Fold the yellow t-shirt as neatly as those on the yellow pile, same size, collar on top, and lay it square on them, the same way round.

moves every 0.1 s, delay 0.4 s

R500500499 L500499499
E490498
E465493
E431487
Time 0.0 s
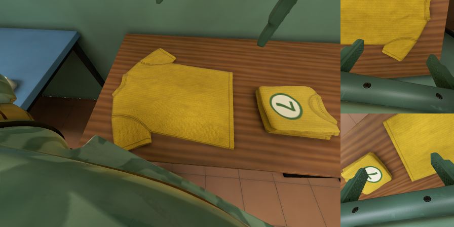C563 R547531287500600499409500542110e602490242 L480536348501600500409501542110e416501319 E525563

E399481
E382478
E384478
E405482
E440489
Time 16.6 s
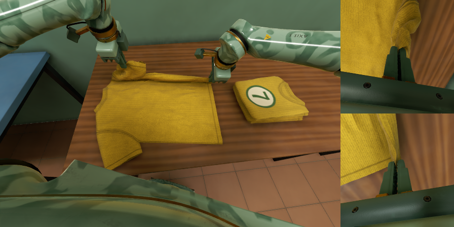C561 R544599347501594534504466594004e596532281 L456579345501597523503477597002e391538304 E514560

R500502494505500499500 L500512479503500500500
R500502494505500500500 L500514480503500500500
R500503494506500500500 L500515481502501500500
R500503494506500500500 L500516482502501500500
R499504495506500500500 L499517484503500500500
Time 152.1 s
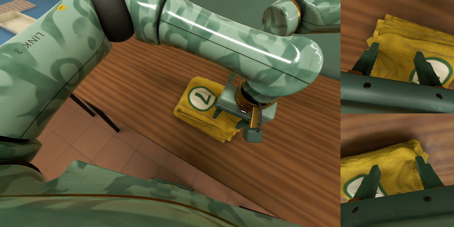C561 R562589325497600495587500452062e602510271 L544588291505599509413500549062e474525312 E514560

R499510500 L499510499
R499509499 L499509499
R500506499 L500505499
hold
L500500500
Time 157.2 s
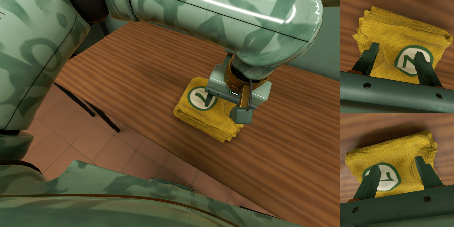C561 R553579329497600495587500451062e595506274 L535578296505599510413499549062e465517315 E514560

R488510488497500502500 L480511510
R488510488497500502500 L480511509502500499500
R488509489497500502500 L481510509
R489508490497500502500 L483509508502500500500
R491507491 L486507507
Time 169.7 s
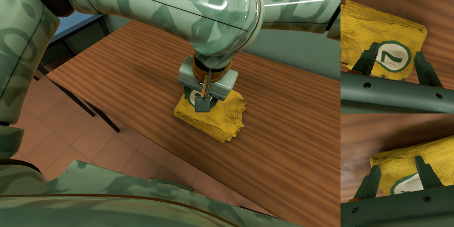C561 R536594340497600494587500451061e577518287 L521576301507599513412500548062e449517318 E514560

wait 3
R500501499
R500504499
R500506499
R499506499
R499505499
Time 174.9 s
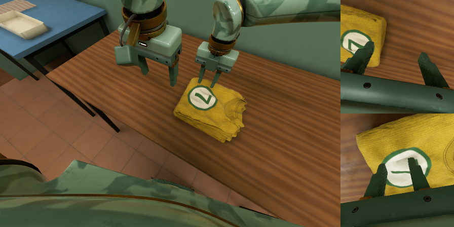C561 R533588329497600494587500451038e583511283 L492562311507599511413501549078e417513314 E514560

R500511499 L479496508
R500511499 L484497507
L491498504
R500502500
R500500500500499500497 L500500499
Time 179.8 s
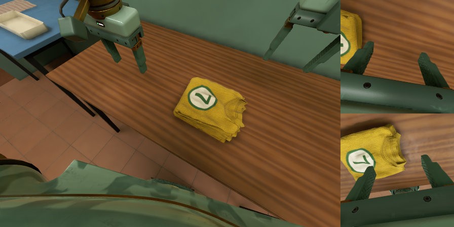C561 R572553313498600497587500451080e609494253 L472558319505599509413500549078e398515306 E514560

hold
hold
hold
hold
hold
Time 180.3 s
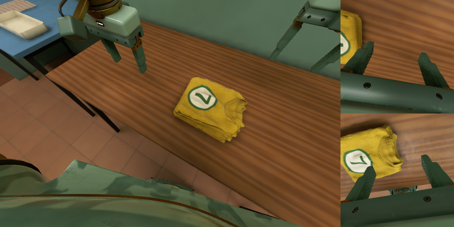C561 R574552311498600496587500451080e611495251 L472558319505599509413500549078e398515306 E514560

hold
hold
hold
hold
hold
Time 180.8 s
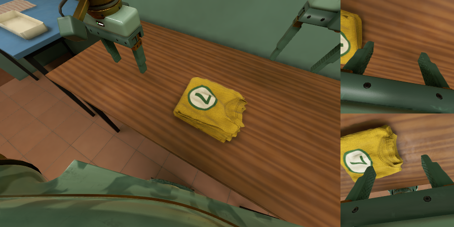C561 R574552312498600496587500451080e611495251 L472558319505599509413500549078e398515306 E514560

done
